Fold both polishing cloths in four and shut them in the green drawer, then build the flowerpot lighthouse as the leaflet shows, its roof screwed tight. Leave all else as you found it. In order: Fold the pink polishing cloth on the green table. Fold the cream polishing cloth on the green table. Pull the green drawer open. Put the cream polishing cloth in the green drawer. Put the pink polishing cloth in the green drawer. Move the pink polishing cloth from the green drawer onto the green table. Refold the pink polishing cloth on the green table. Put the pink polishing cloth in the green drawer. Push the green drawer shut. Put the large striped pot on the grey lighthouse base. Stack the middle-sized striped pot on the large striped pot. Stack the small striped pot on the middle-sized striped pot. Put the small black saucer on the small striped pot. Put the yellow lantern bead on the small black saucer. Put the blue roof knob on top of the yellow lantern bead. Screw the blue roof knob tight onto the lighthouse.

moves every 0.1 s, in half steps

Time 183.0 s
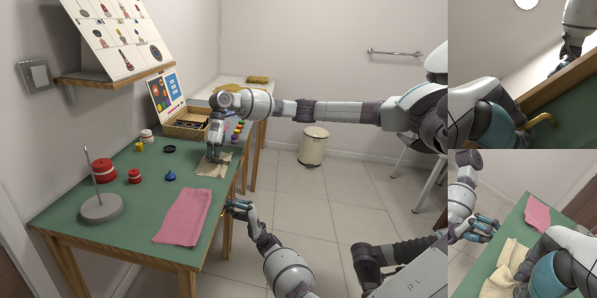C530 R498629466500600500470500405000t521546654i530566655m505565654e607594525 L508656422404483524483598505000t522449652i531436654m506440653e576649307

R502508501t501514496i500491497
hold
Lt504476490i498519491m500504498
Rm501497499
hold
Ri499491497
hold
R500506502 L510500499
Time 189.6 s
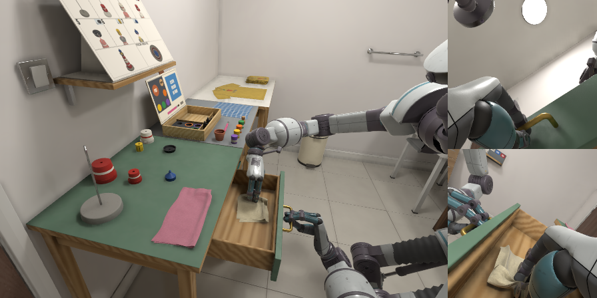C530 R538655436494596473477473407001t521547653i530568654m506569654e639616535 L568656407404482524483598505000t522448653i530436654m507440654e598658287

Rt500483501i500519501m500517501
Rt500488501i500512500
hold
Rt500499500
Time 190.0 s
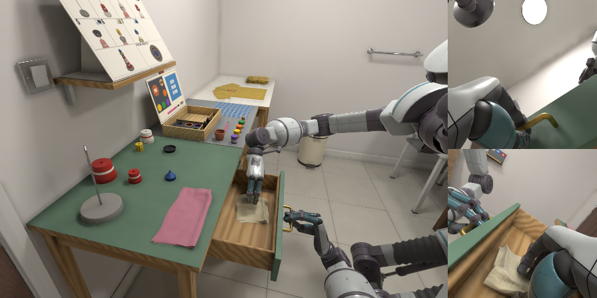C530 R537654436494596474477473407034t521531653i530585655m506585655e638616535 L568656407404482523483598505000t522448653i530436654m507440654e598658288

hold
hold
R502496500
R503478497508500498500
R506460492519500495500
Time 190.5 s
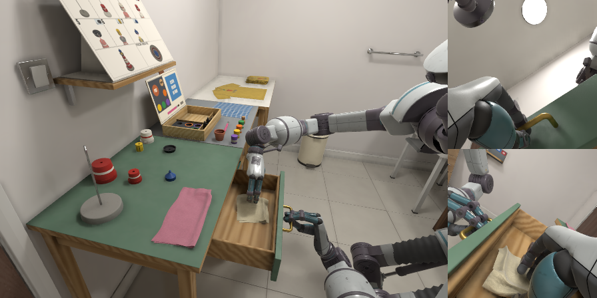C530 R538652436495597477476477406034t521530653i530585655m506585655e638615535 L568656407404482523483598505000t522448653i530436654m507440654e598658287

R518464483527500493500
R529484476531500492500
R526510481525500494500
R515526488516500496500
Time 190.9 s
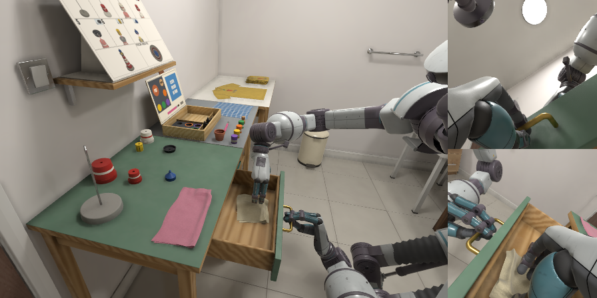C530 R543650433500600497475497403034t521531653i530585655m506585655e630609535 L568656407404482523483598505000t522448653i530436654m507440654e598658288

R507536496508500498500
R503536497504498499500
R502522500
R502506500e499496502
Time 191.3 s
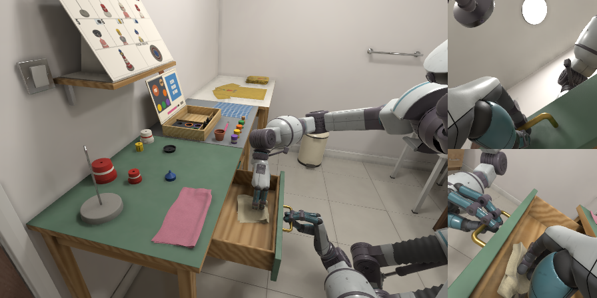C530 R543656432500600499476499403034t521531653i530585655m506585655e630611533 L568656407404482523483598505000t522448653i530436654m507440654e598658288

hold
hold
hold
hold
R500472500 Lt509477490i499523489
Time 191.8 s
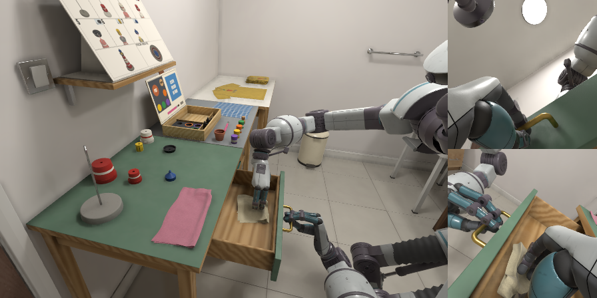C530 R543656432501600499476499403034t521531653i530585655m506585655e630611534 L568656407404482523483598505000t522448653i530436654m507440654e598658287

R498442500502502501500
R498420500
R498410500t500499500i500501500m500501500
R499400502t500495500i500505500m500505500e476456504
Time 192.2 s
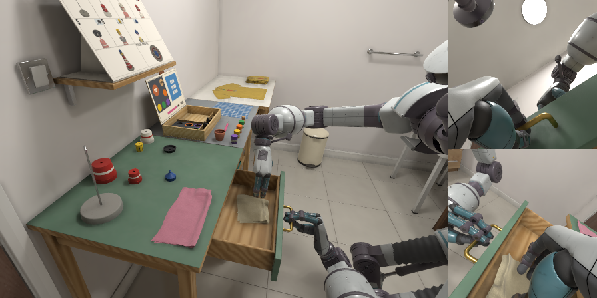C530 R543638433500600500475500403035t521530653i530586655m506586655e627605535 L568656407404482523483598505000t522448653i529436654m507440654e598658287

R498394499500498500500t500492500i500508500m500508500e472452503
R490390494t500489500i500510500m500511500e464454495
R478398487501498498500e451458486
R449426472
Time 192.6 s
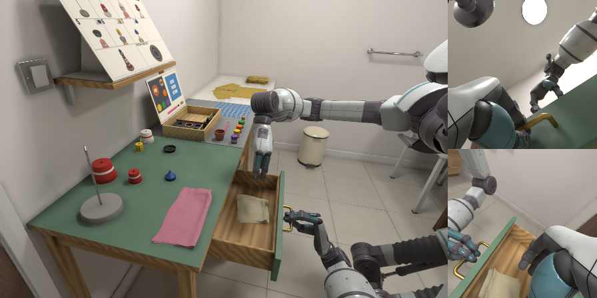C530 R539616431500600501477500403056t521520653i530596655m506597655e619595534 L568656407404482523483598505000t522449653i529436654m507440654e598658288

R421462456500498500500
R404488448i500501500
R402502447
R402508447e422494429
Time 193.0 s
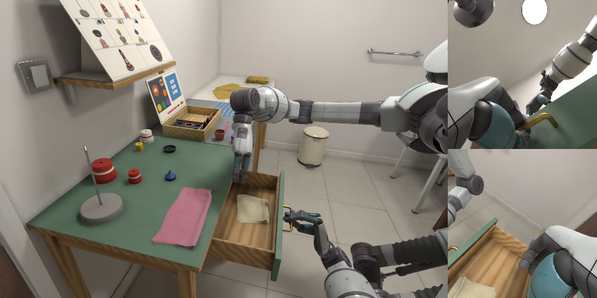C530 R519614420501600500478500403058t521519653i530597655m506598655e601594521 L568656407404482523483598505000t522449653i529436654m507440654e598658288

R399510445e426490428
R399510445e429490423
R400510447e434490420
R402508447
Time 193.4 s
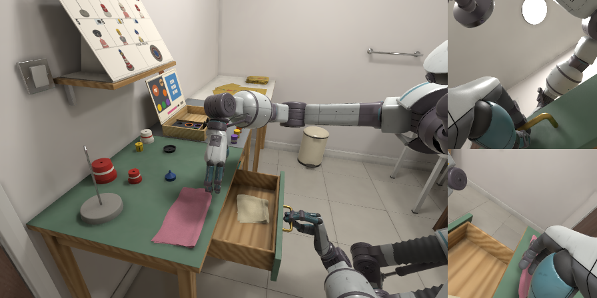C530 R498616408501600500478500403058t521519653i530597655m506598655e586591504 L568656407404482523483598505000t522449653i529436654m507440654e598658287

R406508448
R423508458
R445506471
R472504487
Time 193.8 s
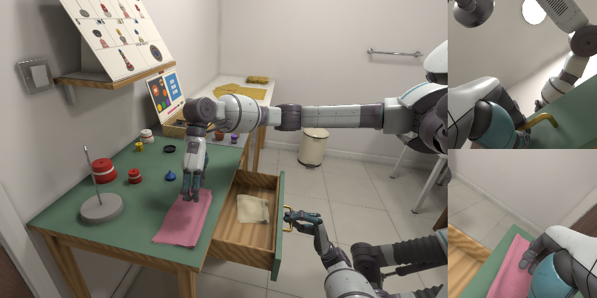C530 R483617400501600500478500403058t521519653i530597655m506598655e575589488 L568656407404482523483598505000t522448653i529436654m507440654e598658288

hold
hold
hold
R492506484500498502500
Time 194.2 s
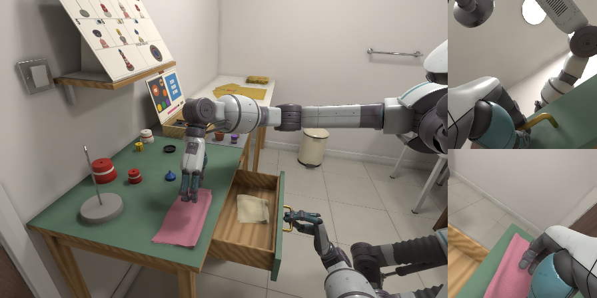C530 R483617400500600500477500403058t521519653i530597655m506598655e575589488 L568656407404482524483598505000t522449653i529436654m507440654e598658287

R483514467500494500500
R480522455500492500500
R481526457500494502500e483500459
R488528470500496502500 Lt508477491m500503498
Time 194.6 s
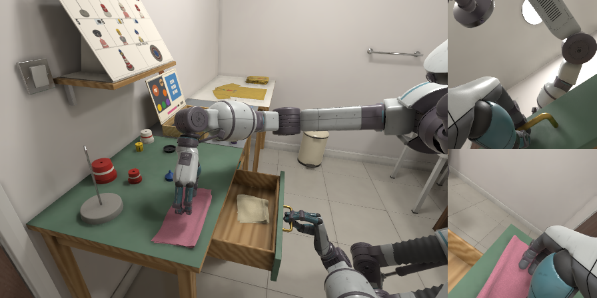C530 R478622391500600500482500402058t521519653i530597655m506598655e571589479 L568656407404482523483598505000t522449653i529436654m507440654e598658288

R494526485
R498528492500498500500
R500524498
R500516500
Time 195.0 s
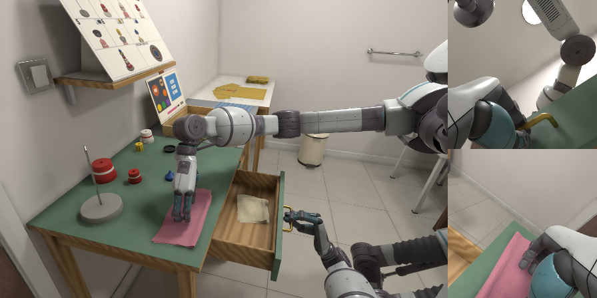C530 R478628390500600501483501401058t521519653i530597655m506598655e571592476 L568656407404482524483598505000t522449653i529436654m506440654e598658288

hold
R502498500
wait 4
R502498500
hold
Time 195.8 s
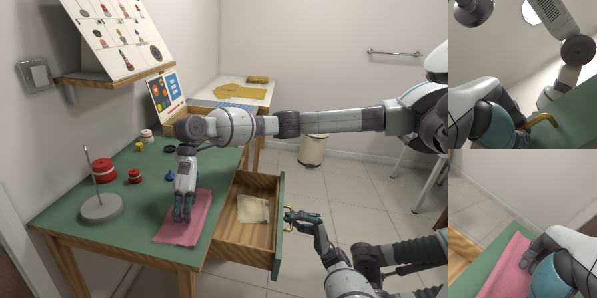C530 R478628390500600500483500401058t521519653i530597655m506598655e571592476 L568656407404482524483598505000t522449653i529436654m506440654e598658287

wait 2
R500500500
R502504500
R502508500
R502508500
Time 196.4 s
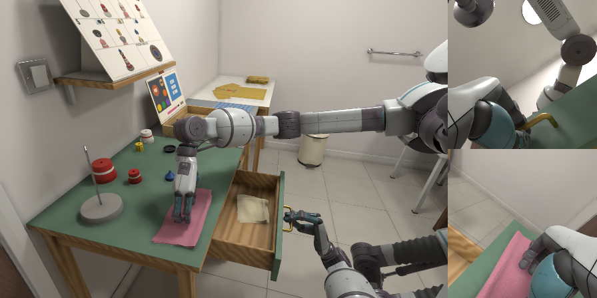C530 R478629390500600500483500401058t521519653i530597654m506597654e571592476 L568656407404482524483598505000t522449653i529436654m506440654e598658287

R500510500500500500500
hold
R500508502
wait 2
Rt500504500i500497500m500497500
Rt500505500i500495500m500495500 Lm500502499
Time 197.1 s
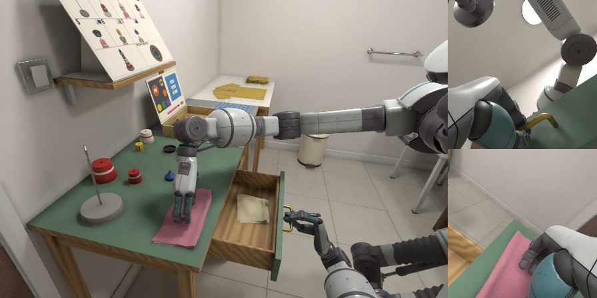C530 R478629390499600500483499401058t521519653i530597654m506597654e571593476 L568656407404482524483598505000t522449653i529436654m506440654e598658288

hold
Rt500505500i500495500m500495500
Rt500505500i500495500m500495500
Rm500495500
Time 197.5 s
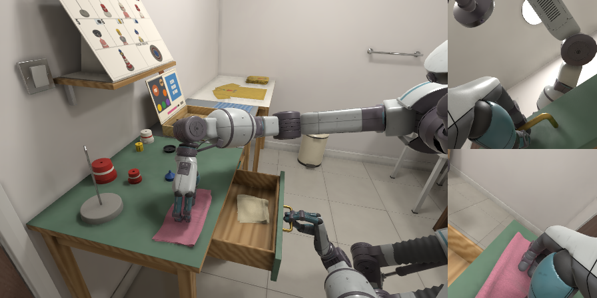C530 R478629390499600500483500401049t521522653i530592654m506591654e571593476 L568656407404482524483598505000t522449653i529436654m506440654e598658288

Rt500505500i500495500m500495500
Rt500505500i500495500m500495500
Rt500506500m500495500
Rt500506500i500495500m500495500
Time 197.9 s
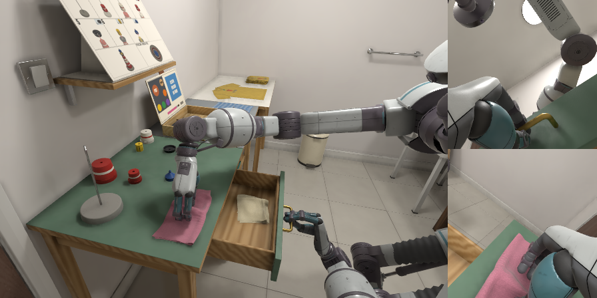C530 R478629390499600500483500401040t521526654i529587654m506585654e571593476 L568656407404482524483598505000t522449653i529436654m506440654e598658288

R502510500t500506499i500495500m500495500
Rt500507499m500495500
R500508500i500495500m500495500
R500508502t501504500m500495500
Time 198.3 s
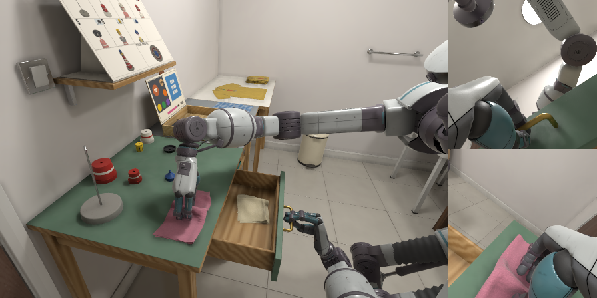C530 R478629390499600500483500401028t521532653i529583654m506579654e571593476 L568656407404482524483598505000t522449653i529436654m506440654e598658288

Rt500504500i500495500m500495500
Ri500495500m500495500
R500510502t500504500i500495500m500495500
Rt500504500i501495500m500495500 Lt507478491
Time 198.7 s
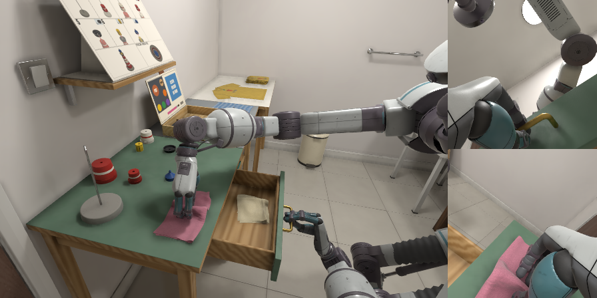C530 R478629390499600500483500401020t521535653i529578655m506573655e571593476 L568656407404482524483598505000t522449653i529436654m506440654e598658288

Rt500505500i501495500m500495500
R500508502t500505500i500495500m500495500
Rt500505500i500495500m500495500
Rt500505500i500494500m500495500
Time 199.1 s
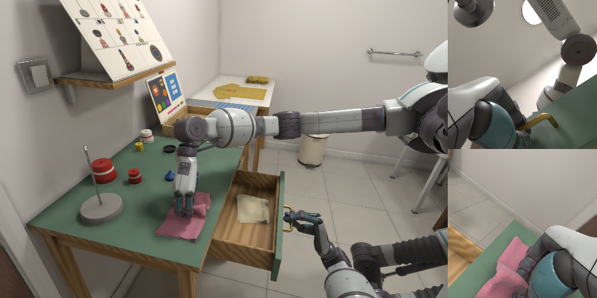C530 R478629390499600500483500401010t521540653i530572655m506568655e571593476 L568656407404482524483598505000t522449653i529436654m506440654e598658288

Rt500505500i500494500m500494500
R500510502t500506500i500494500m500494500
Rt500506500i500494500
R500510502t500505499i500493499
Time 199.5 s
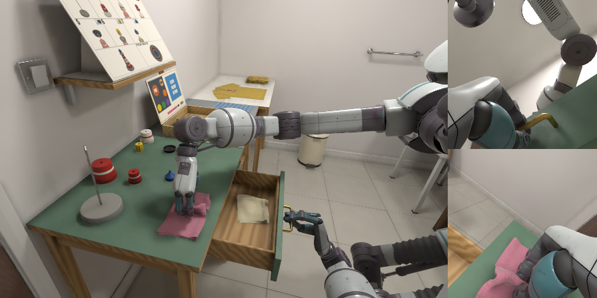C530 R478628390499600500483500401001t521543654i530566656m506562655e571593476 L568656407404482524483598505000t522449653i529436654m506440654e598658288

Rt500506499i500496499m500497499
R500508502t501511497i499493497m500496498
Rt501516495i499491496m501495497
Rt501516495i499490496
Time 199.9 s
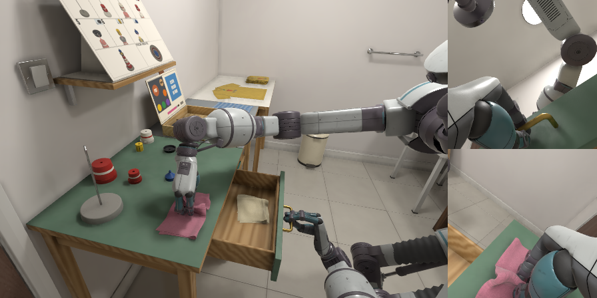C530 R478628390499600500483500401000t521545654i530565655m506561655e571593476 L568656407404482524483598505000t522449653i529436654m506440654e598658288

R500508500
hold
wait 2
R500486498
R500468498
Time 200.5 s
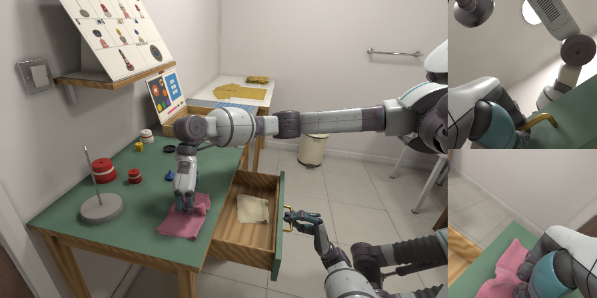C530 R478627390500600500483500401000t521545654i529565655m506561655e571592476 L568656407404482524483598505000t522449653i529436654m506440654e598658288

R503452497498500500500
R510446498494502501500
R517436502486504502500
R526428506480506503500e518502545
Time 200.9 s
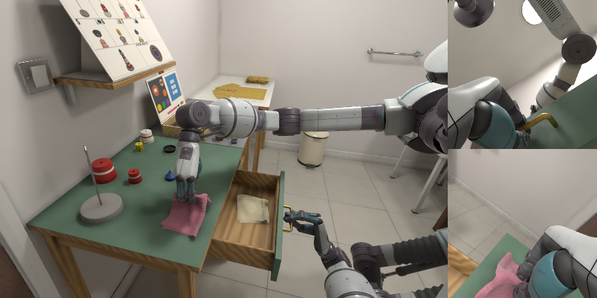C530 R480614389499600493481493402000t521545654i529565655m506561655e571590479 L568656407404482524483598505000t522449653i529436654m506440654e598658288

R533430508476508504500e526512555
R535436508474508505500e530520552
R528452505478506504500e527522541
R521468503484504502500
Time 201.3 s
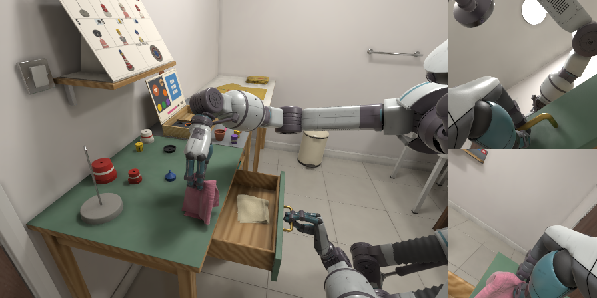C530 R486602390494597478477477406000t521545654i529565655m506561655e577593489 L568656407404482524483598505000t522449653i529436654m506440654e598658287

R511484501
R504496499496500501500
hold
hold
